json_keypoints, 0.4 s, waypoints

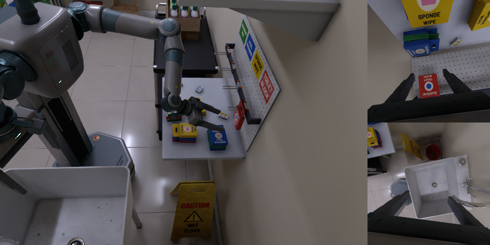R 387 -463 406, 0 0 -100, 0 -100 0, 128. L 823 69 162, 83 31 -47, -34 94 1, 94. Base. Camera 803 -638 974, -13 61 -78, 96 28 7
{"right": {"points": [386.8, -463.0, 525.8, 386.6, -388.7, 406.0, 386.5, -536.7, 405.6]}, "left": {"points": [723.5, 31.8, 218.3, 803.3, 122.2, 162.5, 842.4, 15.0, 161.3]}, "base": [0.0, 0.0, 0.000]}

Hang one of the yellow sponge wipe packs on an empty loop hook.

{"right": {"points": [387.1, -463.3, 525.6, 387.0, -389.0, 405.8, 386.9, -537.0, 405.4]}, "left": {"points": [653.4, 28.4, 234.6, 679.1, 99.8, 124.7, 717.0, -11.0, 124.0]}}
